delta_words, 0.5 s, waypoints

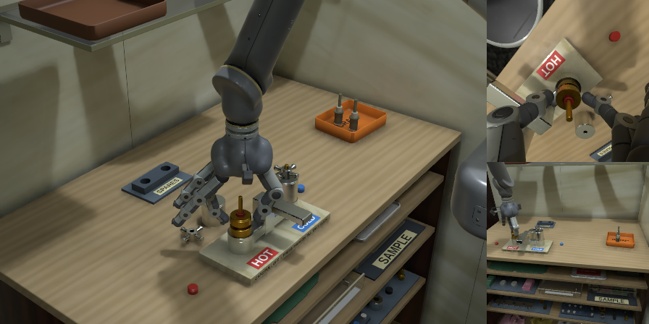R -1 757 1094, -1 100 0, -100 -1 -6, 45, tips 0 -35 176, 30 120 161, 0 33 178, -30 119 162. Camera 860, 0 51 86, 100 0 0

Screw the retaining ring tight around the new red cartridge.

R down 1 away 1 ccw 61 open 1t500500500i500504496m500500500r500505497
